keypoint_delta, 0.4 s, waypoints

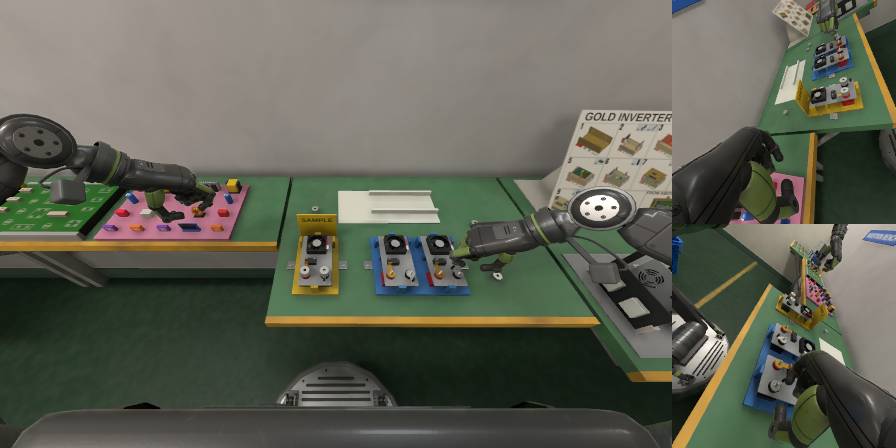R 300 444 246, 0 100 0, -98 0 22, 16, tips 17 25 107, 17 69 108, 6 43 74, -10 40 65, -21 39 59. L -303 353 322, 0 100 0, -82 0 -57, 15, tips 17 -26 106, 17 -68 108, 6 -44 74, -10 -40 66, -21 -39 60. Base. Head 0 50. Camera 501, 0 77 64, 100 0 0

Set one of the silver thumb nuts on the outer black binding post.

R587525507503499519495499482t500500500i500500500m500500500r500500500l500500500 L501500501496500496504500502t500500500i500500500m500500500r500500500l501500500 B500500500
